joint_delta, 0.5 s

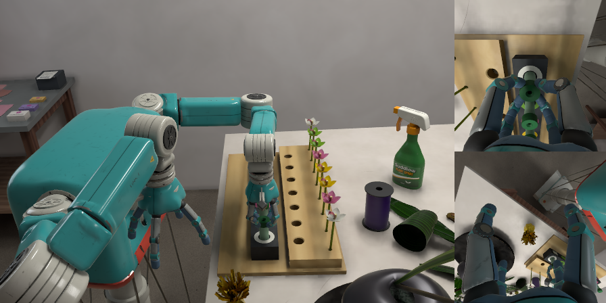R joints 95 81 -48 130 129 -105 -11, 268 -261 310, 0 0 -100, 0 100 0, 126, tips 0 -73 123, 72 0 123, 0 72 123, -72 0 123. L joints 80 34 -65 104 -93 96 -41, 396 65 114, 0 -1 -100, -59 -81 1, 26, tips 0 18 122, 19 0 122, 0 -21 121, -20 0 122. Torso joints 609. Base. Camera 562 -931 869, -21 85 -47, 98 20 -7

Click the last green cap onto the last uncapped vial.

R501500500499501499500500 L505501502500510506502503t500503500i502500500m500498500r498500500 B500500500
